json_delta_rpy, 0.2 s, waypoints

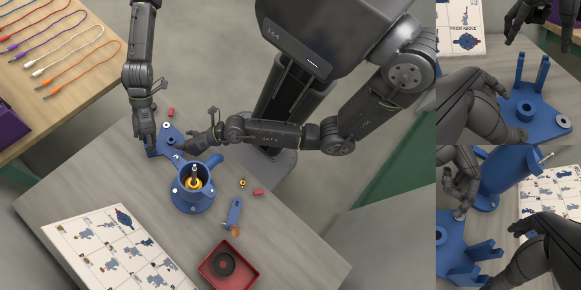R 440 -216 122, 19 -9 -98, 46 89 1, 81, tips 17 -9 104, 20 90 104, 5 90 105, -9 34 56, -18 33 51. L 355 -147 62, 3 -69 -72, -100 -4 1, 31, tips 13 -9 105, 13 -70 106, 5 -36 62, -8 -34 56, -18 -32 50. Base. Camera 616 144 962, -34 -20 -92, -68 73 9

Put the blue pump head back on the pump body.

{"right": {"position": {"x": -0.7, "y": 0.3, "z": -17.1}, "grip": 0.96, "thumb": {"thumb_x": -4.1, "thumb_y": 3.5, "thumb_z": 0.8}, "index": {"index_x": 0.0, "index_y": -4.9, "index_z": 1.0}, "middle": {"middle_x": 0.0, "middle_y": -4.8, "middle_z": 0.0}, "ring": {"ring_x": -0.1, "ring_y": -0.1, "ring_z": -0.9}, "little": {"little_x": 0.1, "little_y": -0.1, "little_z": -1.3}}, "left": {"position": {"x": 8.6, "y": -7.2, "z": -8.3}, "rotation": {"roll": 0.4, "pitch": 0.2, "yaw": 0.1}, "grip": 0.18, "thumb": {"thumb_x": 0.5, "thumb_y": -9.0, "thumb_z": -1.0}, "index": {"index_x": 0.5, "index_y": 7.0, "index_z": -1.0}, "middle": {"middle_x": 0.0, "middle_y": 0.0, "middle_z": 0.4}, "ring": {"ring_x": 0.0, "ring_y": 0.0, "ring_z": -0.5}, "little": {"little_x": 0.6, "little_y": -0.6, "little_z": -0.3}}, "base": {"forward": 0.0, "left": 0.1, "turn_left": 0.0}}
